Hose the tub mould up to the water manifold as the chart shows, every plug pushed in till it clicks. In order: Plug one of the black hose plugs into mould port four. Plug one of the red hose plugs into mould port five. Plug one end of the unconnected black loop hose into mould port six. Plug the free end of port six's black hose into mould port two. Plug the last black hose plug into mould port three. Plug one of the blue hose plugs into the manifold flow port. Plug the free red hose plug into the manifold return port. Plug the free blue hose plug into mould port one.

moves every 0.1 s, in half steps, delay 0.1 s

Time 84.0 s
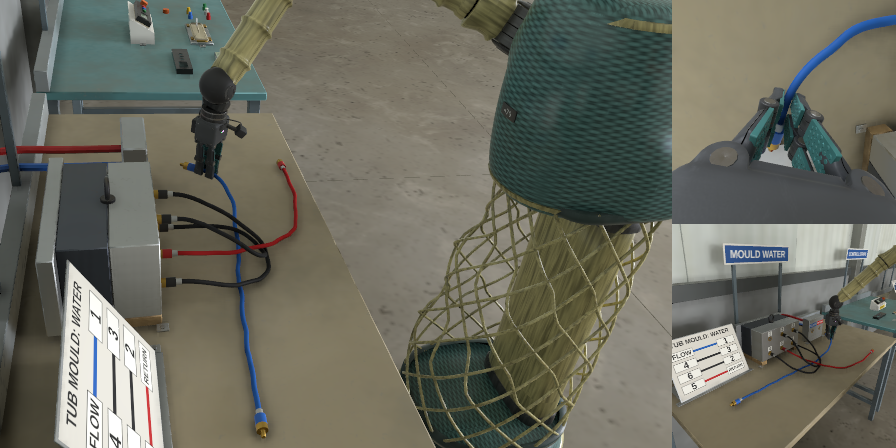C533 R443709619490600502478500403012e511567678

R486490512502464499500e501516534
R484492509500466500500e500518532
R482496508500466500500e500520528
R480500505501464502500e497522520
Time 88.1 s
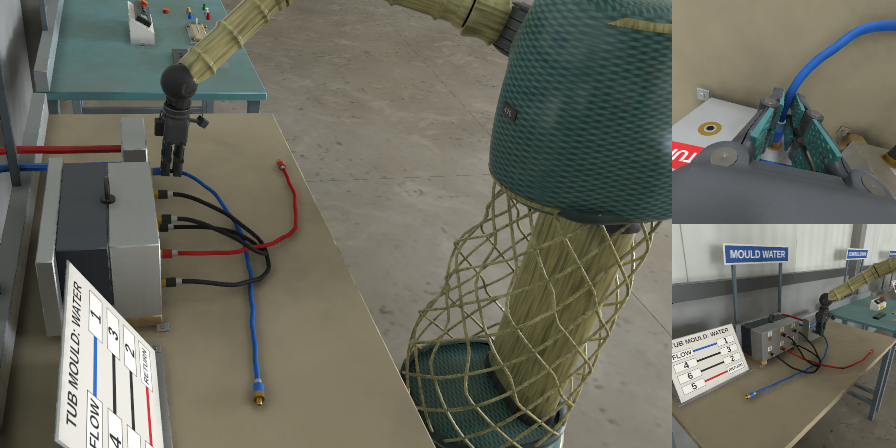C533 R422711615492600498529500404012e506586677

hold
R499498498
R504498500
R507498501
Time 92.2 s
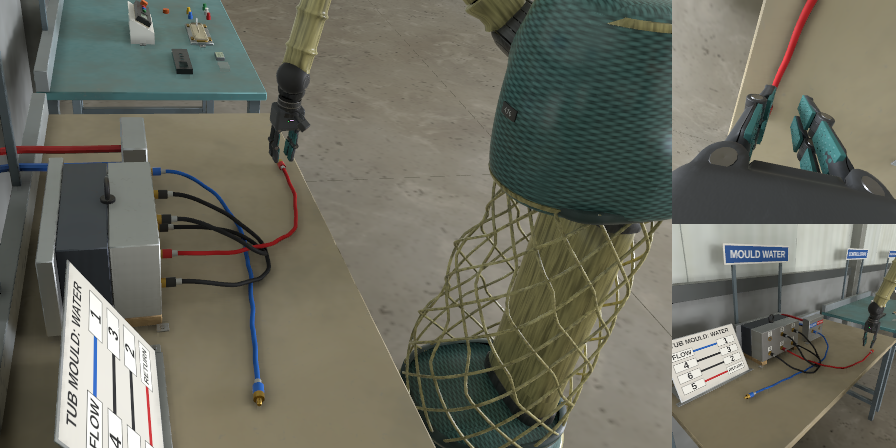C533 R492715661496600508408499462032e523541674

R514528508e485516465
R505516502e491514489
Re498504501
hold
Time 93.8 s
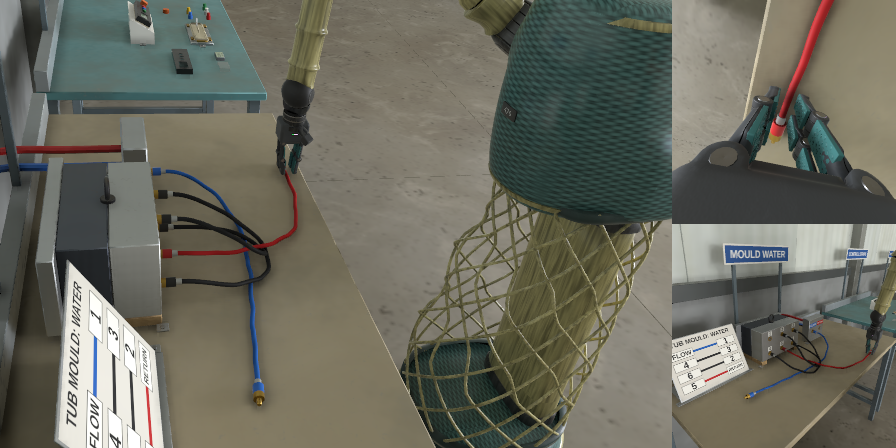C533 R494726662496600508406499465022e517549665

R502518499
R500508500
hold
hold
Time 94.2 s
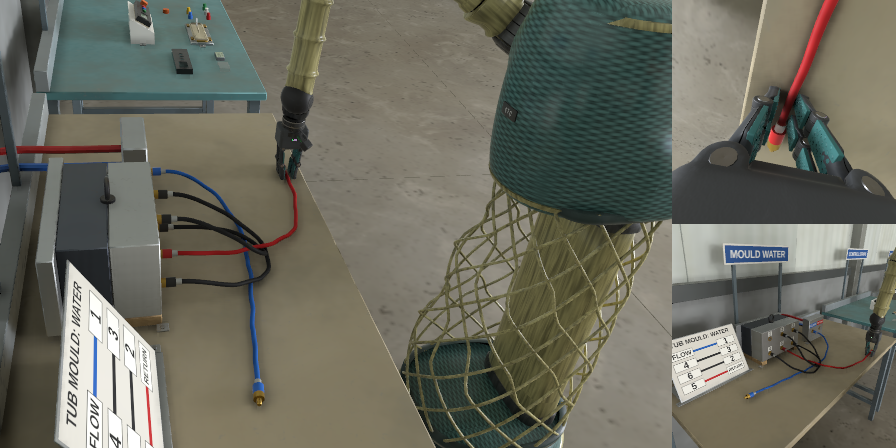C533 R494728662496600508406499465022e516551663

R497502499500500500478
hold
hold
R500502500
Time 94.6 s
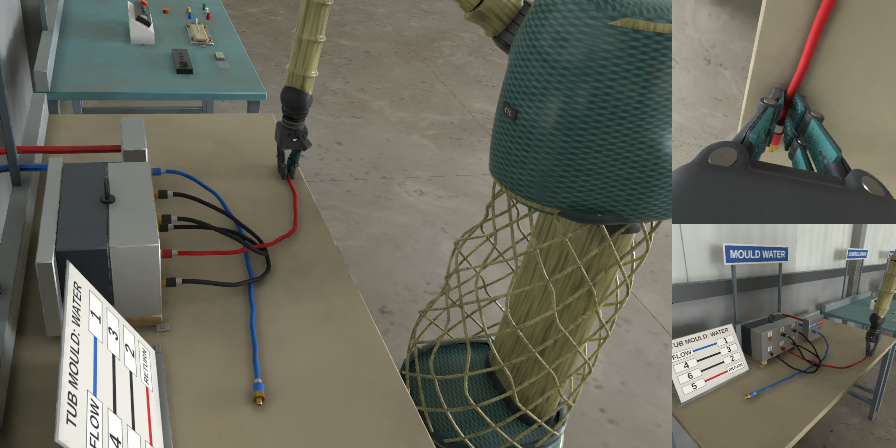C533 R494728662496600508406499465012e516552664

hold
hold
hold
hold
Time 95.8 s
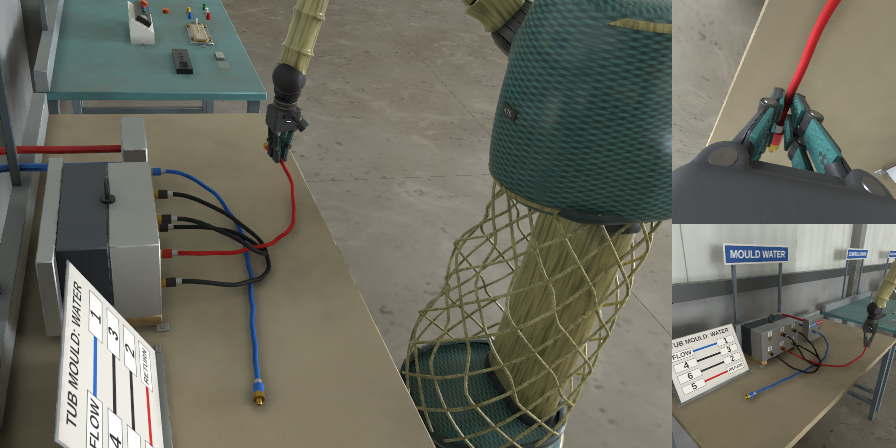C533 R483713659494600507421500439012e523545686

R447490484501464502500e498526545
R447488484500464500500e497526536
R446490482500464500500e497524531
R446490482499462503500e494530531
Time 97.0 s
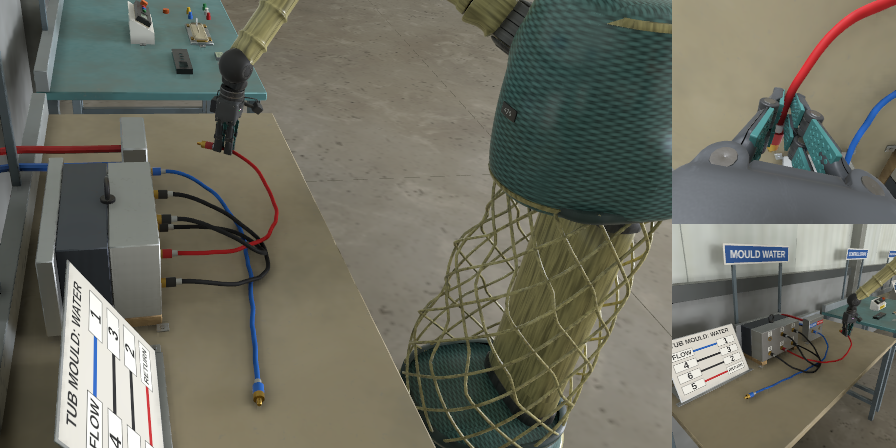C533 R447708648491600501493500400012e519566703

R447496484499464503500
R446496482499464503500
R443500481501466502500
R443502481501470502500e481546488
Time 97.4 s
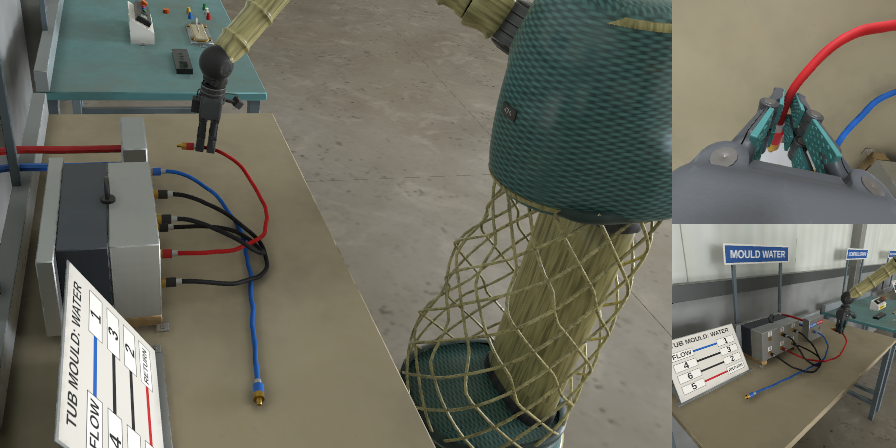C533 R435707645491600498520500402012e515574701

R452506484501480502500e483542487
R461506488498490501500e486530483
R471504489e489516481
R480504493501500502500e492514486
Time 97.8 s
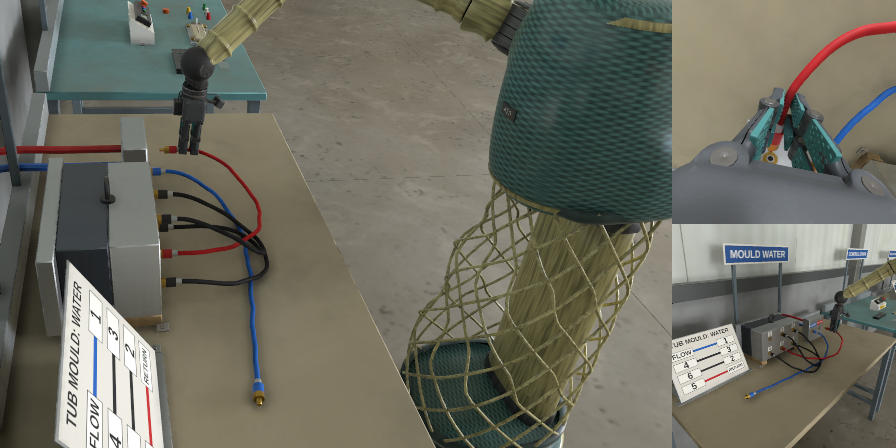C533 R426709642492600497529500404012e512581698

R490502494e496508493
Re499502498
hold
hold
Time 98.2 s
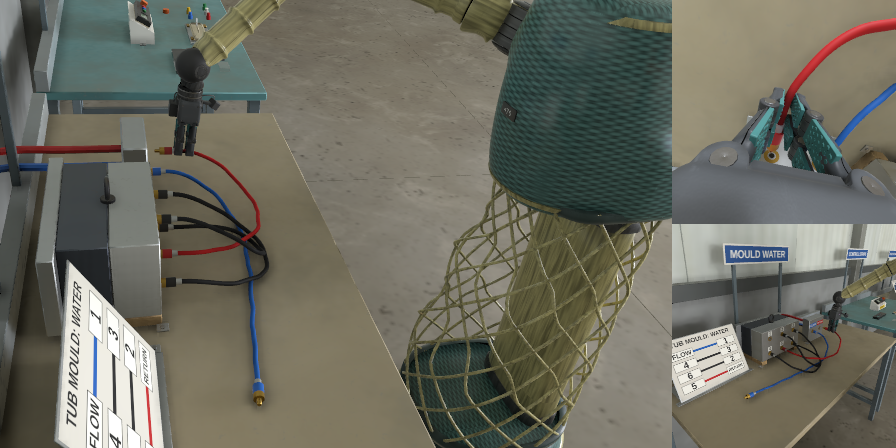C533 R425710641491600498529500404012e512582697

hold
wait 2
R493502492
R488504486
R485504486
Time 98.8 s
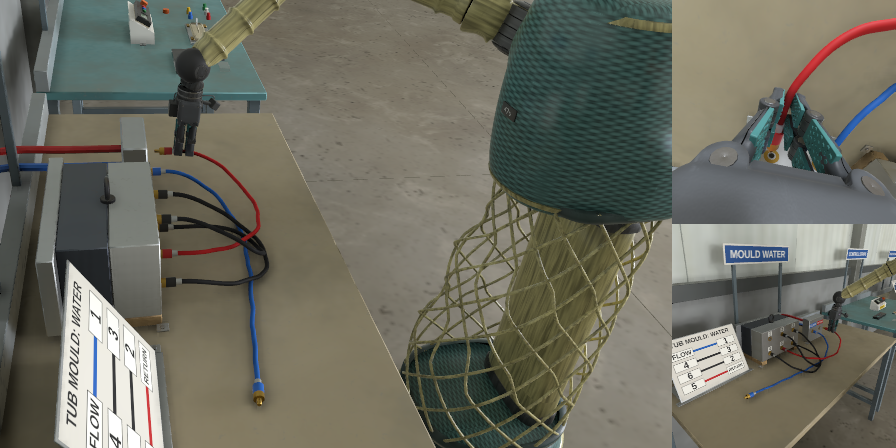C533 R424710640491600498529500404012e511583695

R484502488
R486502492
R488504495
R491504496
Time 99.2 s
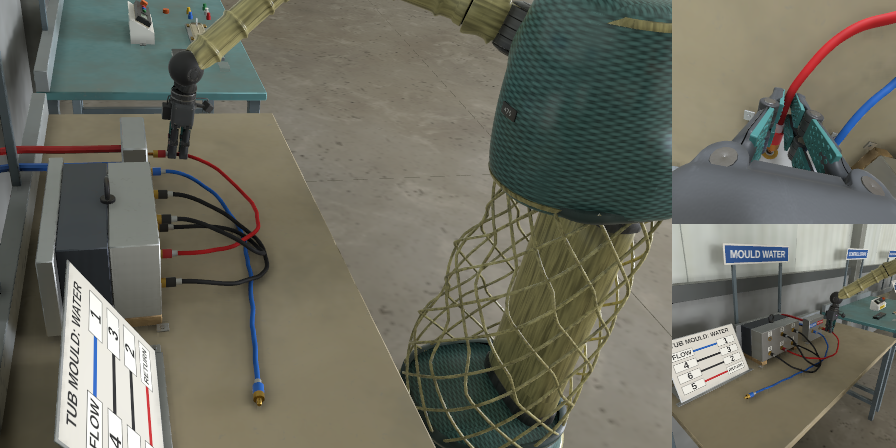C533 R420711638491600498529500404012e510585692

R490500494
R490496494
R493496495
R494496497
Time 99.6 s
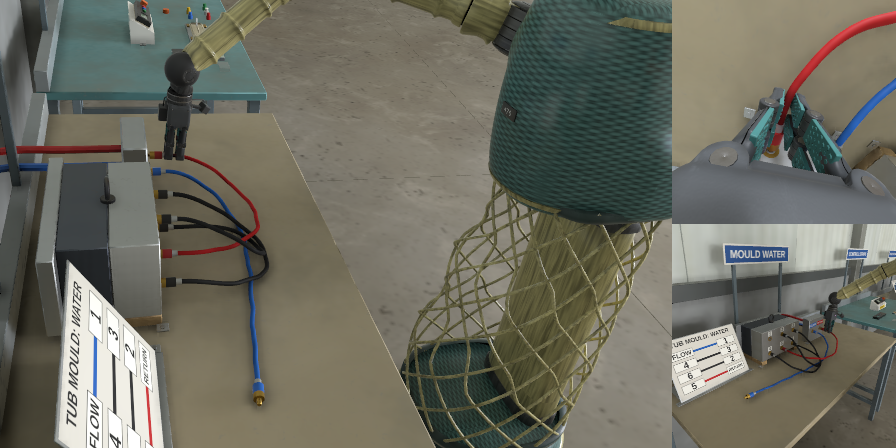C533 R419712638492600498529500404012e509587691

hold
hold
R488496495
R483496494
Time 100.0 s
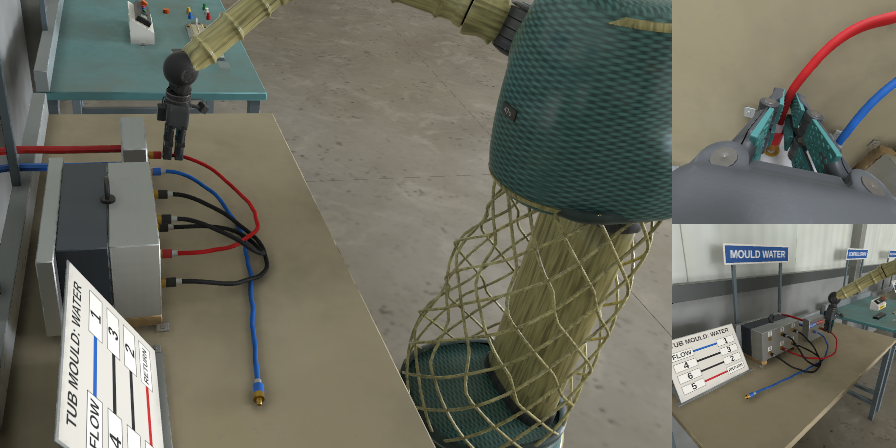C533 R418712638492600498529500404012e509587690

R480496493
R477496492
R477498492
hold
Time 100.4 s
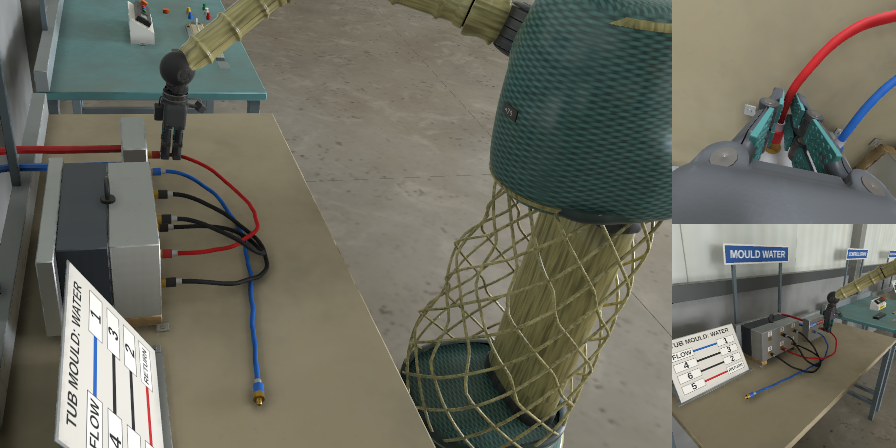C533 R416711637493600498529500404012e508589688

R488496495
hold
hold
R496496498
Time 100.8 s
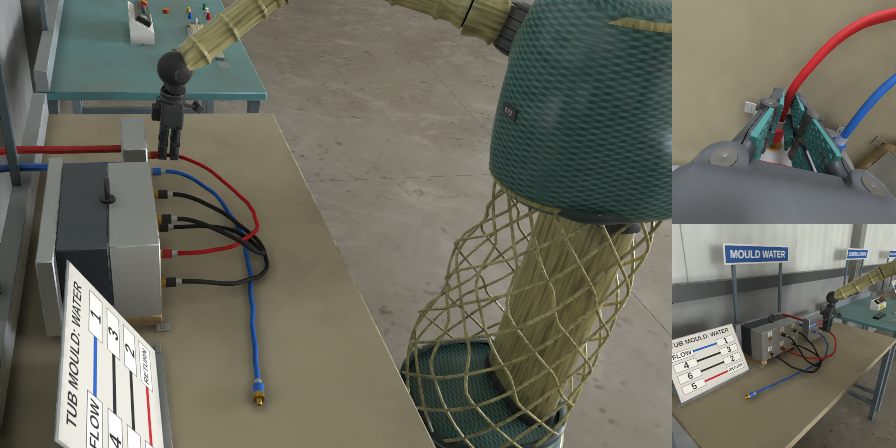C533 R415711637493600498529500404012e508589688

R504496500
hold
R504496500
hold
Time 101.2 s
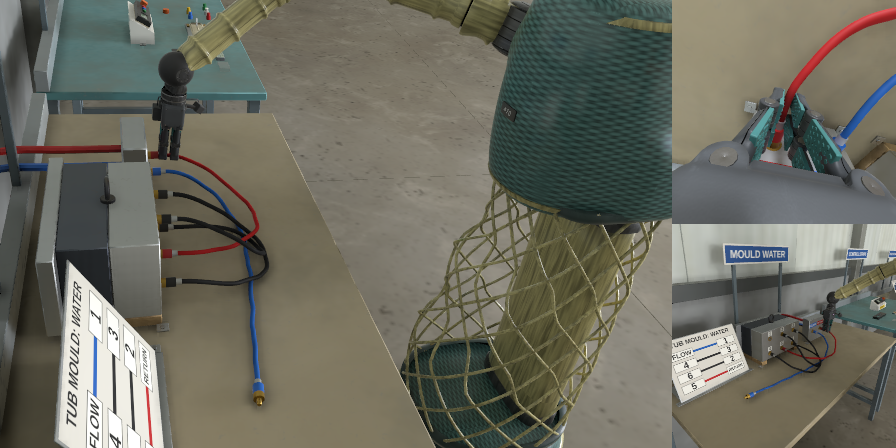C533 R415711637491600498529501404012e508588688

R505496502
R505498502498500501520
hold
hold
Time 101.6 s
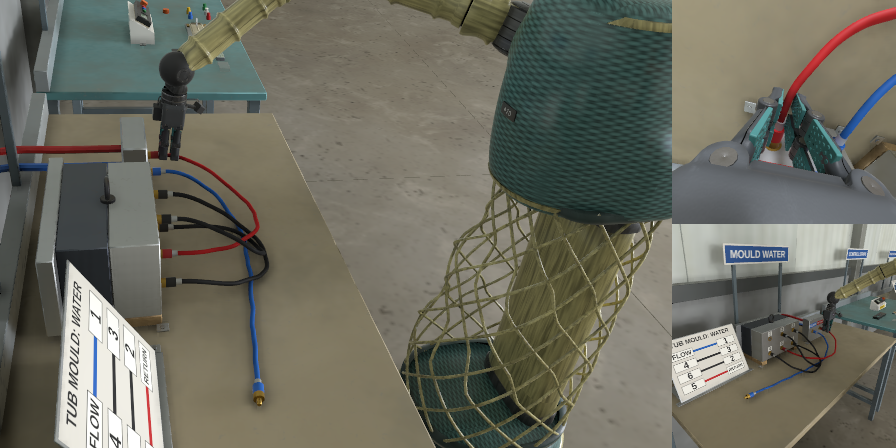C533 R416711637491600497529500404032e508588689

R500498500
R498500497
R501500497
hold
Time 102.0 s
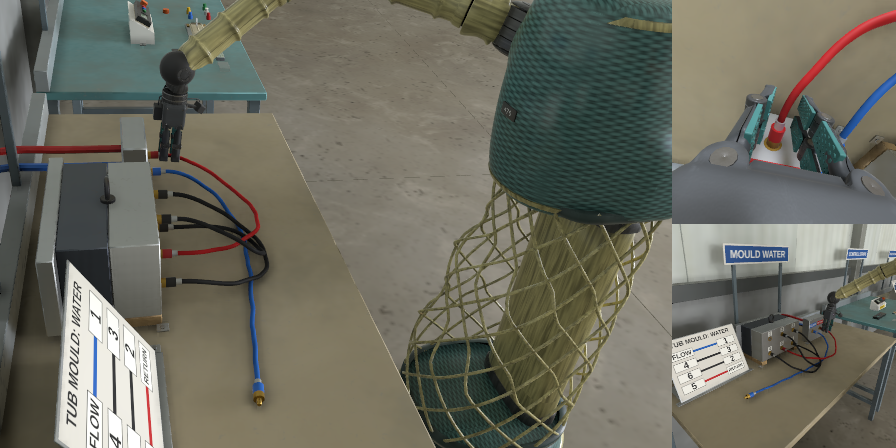C533 R416711637491600497529500404032e508588689

hold
hold
R502486499
R507472501e508482514
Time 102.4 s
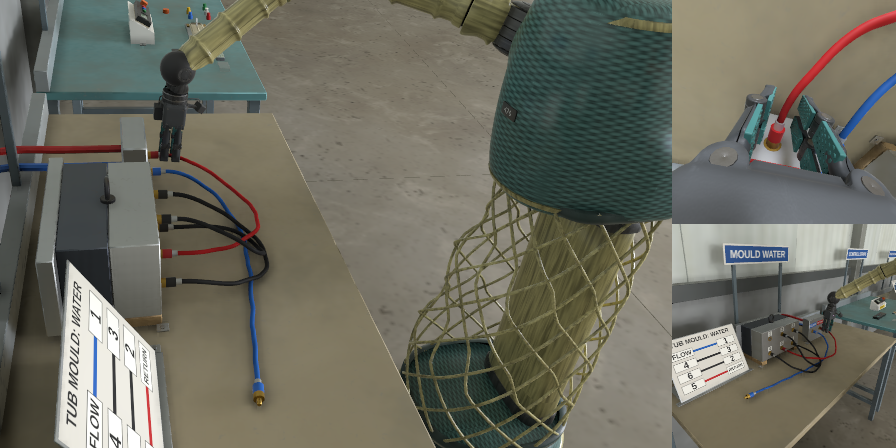C533 R416710637491600497529500404032e509587690

R518456504e514468524
R530450508e517458530
R549460514e522452538
R565478518e525454543
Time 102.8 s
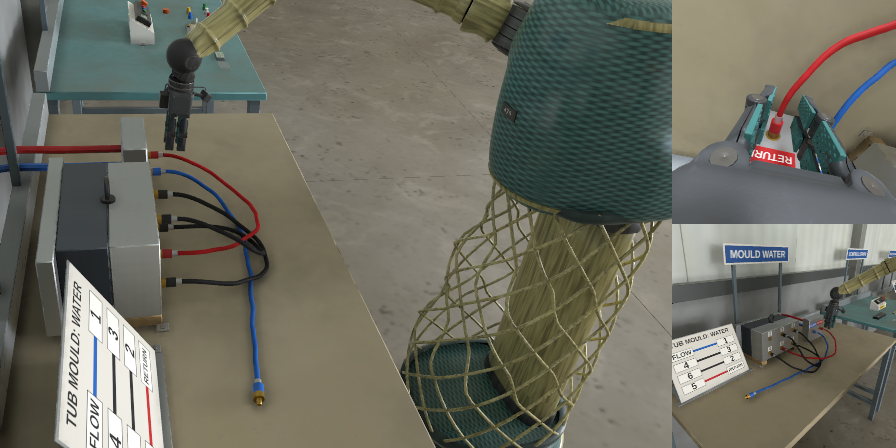C533 R422701639490599497529500404032e512578696

R565488521e524464542
R556492517e521470534
R541496511e515480522
R528496505e508490514
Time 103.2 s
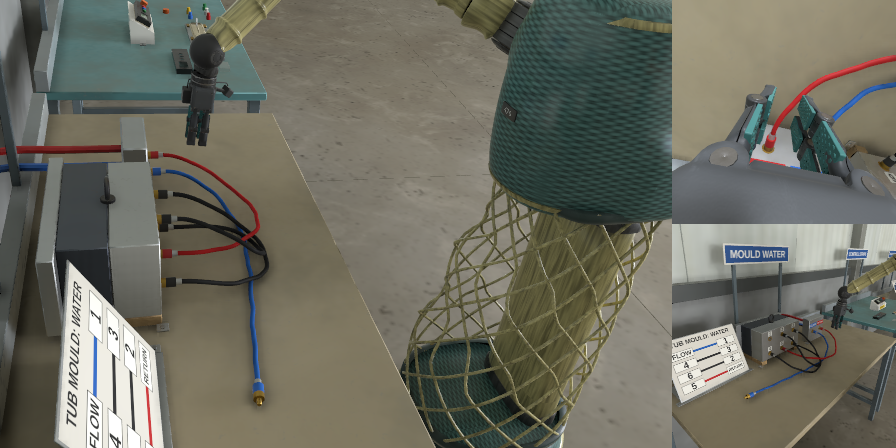C533 R434699643490599497529500404032e517571704

R515498503
hold
hold
hold
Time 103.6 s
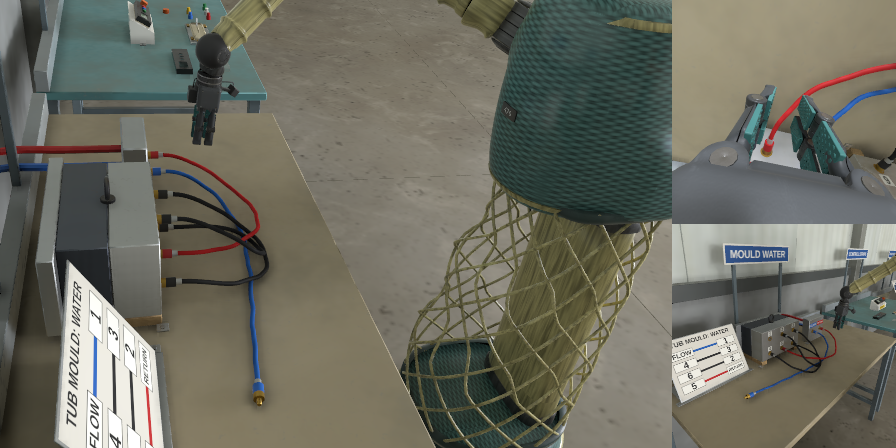C533 R436699643491600497529500404032e518570705

B500500501
B500500511
B500500528
R501500493 B500500544
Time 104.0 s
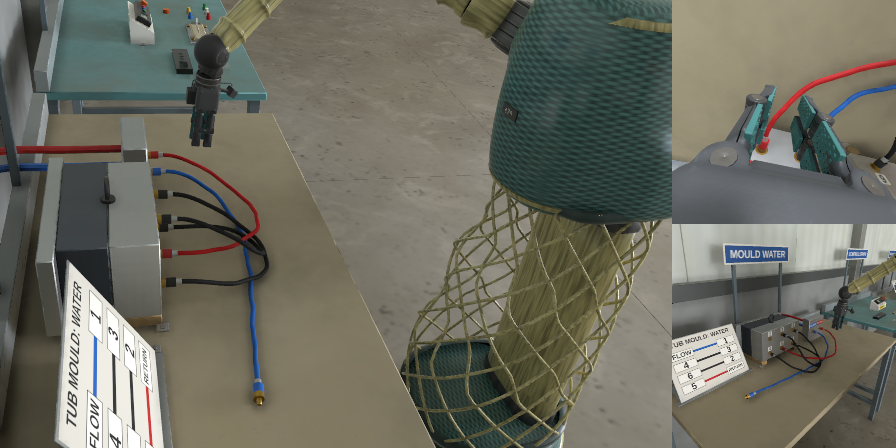C533 R435699635491600496533499406032e514570699

R500500491 B500500552
R501498493503498501500 B500500551
R502498499 B500500542
R502498503500500500500 B500500525
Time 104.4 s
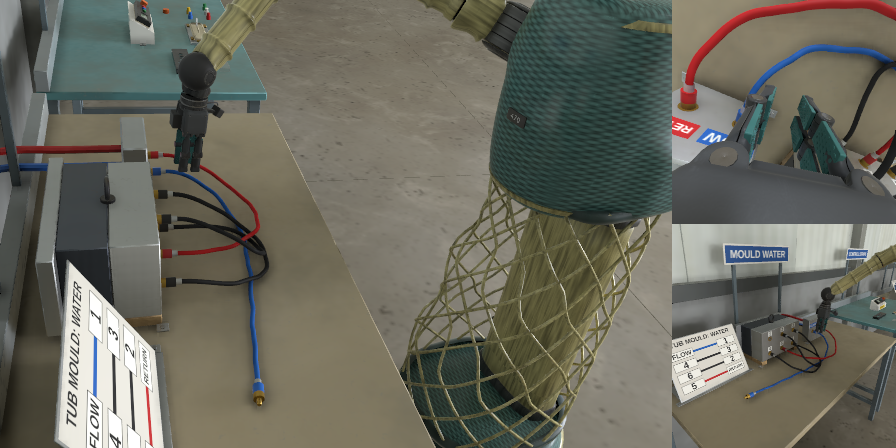C533 R434699599491600496547501412032e503570675

R501500506
R499500507
R500498504
hold
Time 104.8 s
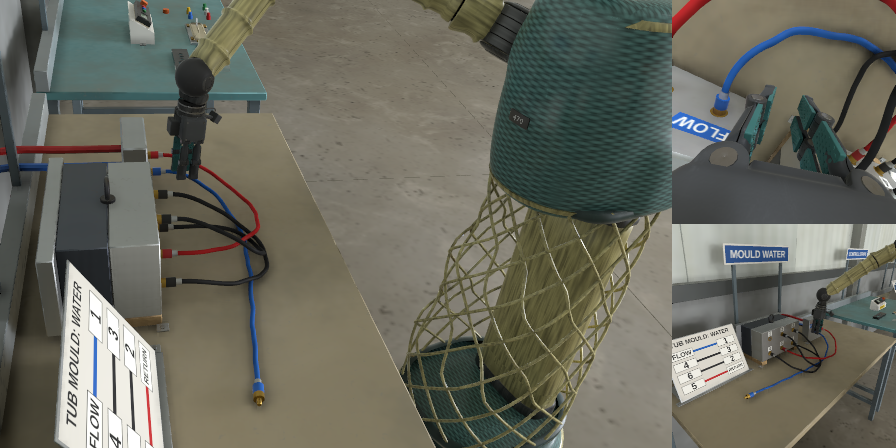C533 R434699597492600496548500412032e502570673

hold
hold
hold
R506490487
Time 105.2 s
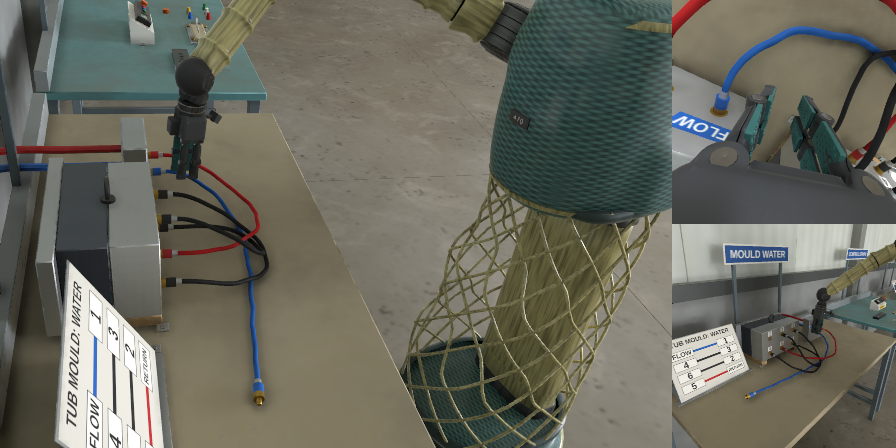C533 R434699597492600496548500412032e502570673

R514478469500498500500
R525460447500492500500
R532448431500484500500e505474472
R537446419500478500500e504476466
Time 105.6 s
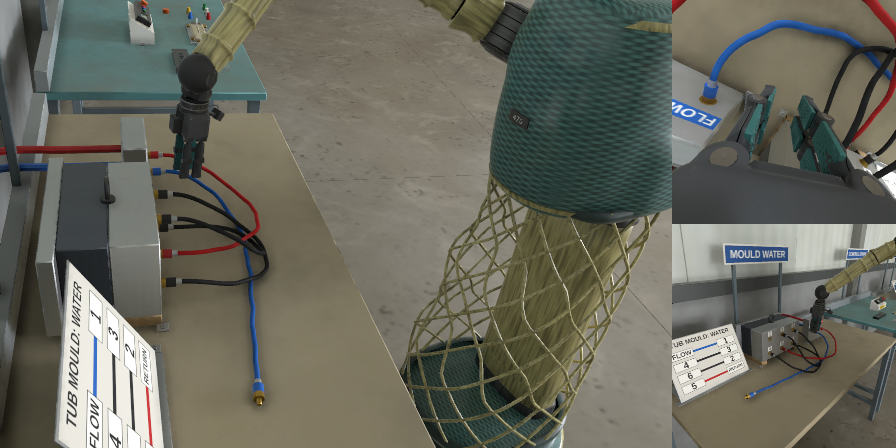C533 R439692586492600495554500416032e503565669

R538454414500476500500e502480460
R540468408500474500500e500486452
R542482405502472499500e496496445
R544494404502472499500e494504437
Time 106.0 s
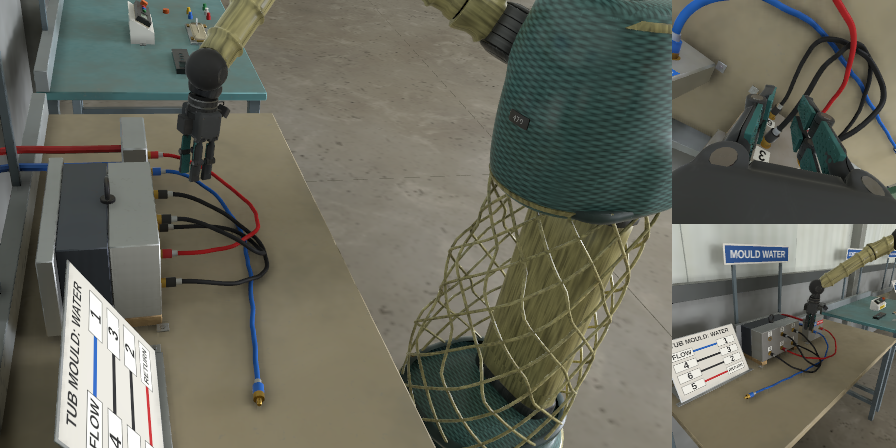C533 R447684567493600494569501428032e503562658

R543502402500474500500e496508436
R545506401498474501500e495514434
R544508404500474500500e496514433
R542510405500474500500e497518430
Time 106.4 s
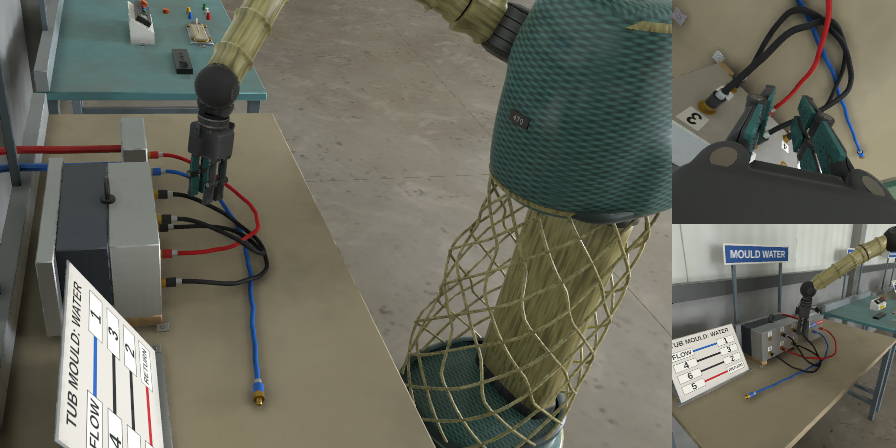C533 R457685545494600493582501443032e502564643

R544514404499474498500e499522429
R544518404497472499500e501526428
R542524405498472501500e502530427
R543530406500474500500e503538425
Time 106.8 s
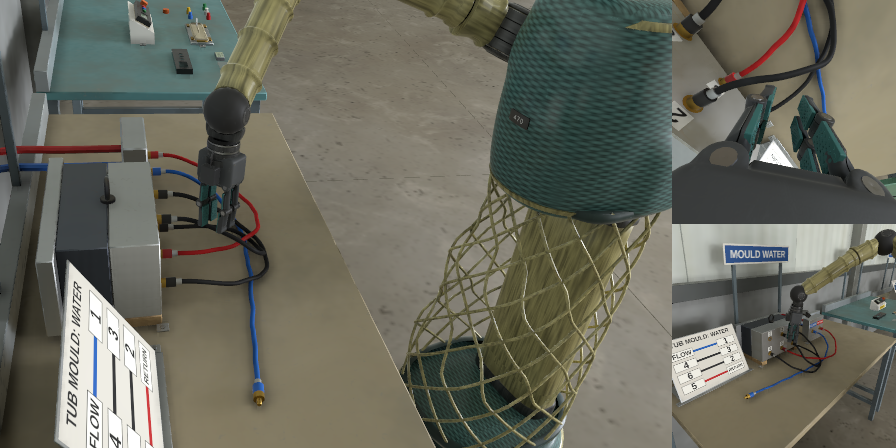C533 R466690524497600492592500462032e502570627

R542534407500474500500e506540425
R540538408498474501500e509542426
R540538408498472501500e511546427
R540536408498472501500e515548425
